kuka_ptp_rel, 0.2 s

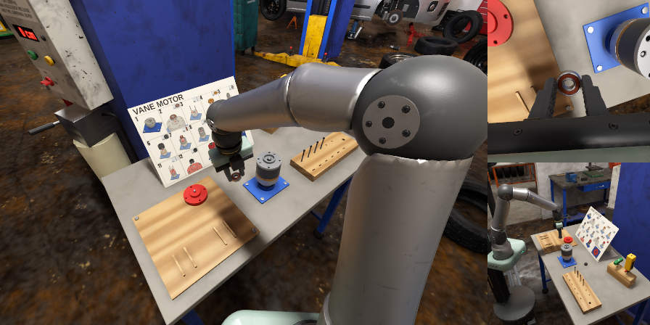R joints 8 19 43 111 -25 55 20, 460 195 144, 12 -9 -99, 46 -88 13, 31. Torso joints 490. Base. Head 2 45. Camera 14 153 645, 70 3 -71, 4 -100 0

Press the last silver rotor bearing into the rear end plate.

PTP_REL {A1 4.58, A2 0.28, A3 -2.12, A4 -3.85, A5 3.77, A6 1.93, A7 -2.59}
GRIP(20.8)
